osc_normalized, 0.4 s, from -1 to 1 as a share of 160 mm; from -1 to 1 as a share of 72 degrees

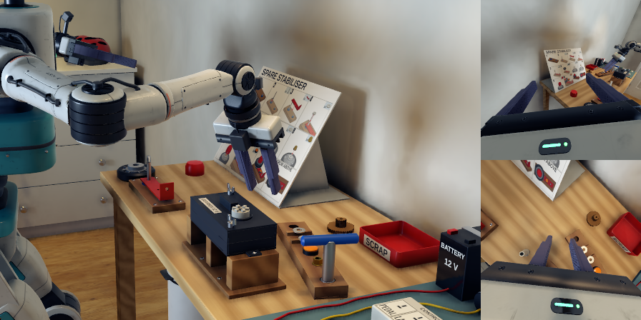R 542 -293 110, 32 26 -91, 69 -72 4, 45. L 335 410 270, 80 -57 -17, -53 -81 24, 128. Base. Camera 122 -1586 560, 26 92 -28, 96 -27 2

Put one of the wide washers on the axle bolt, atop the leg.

[0.259, -0.437, -0.071, 0.070, -0.037, -0.164, 0.29, 0.000, 0.000, 0.000, 0.000, 0.000, 0.000, -1.00, 0.000, 0.000, 0.000]
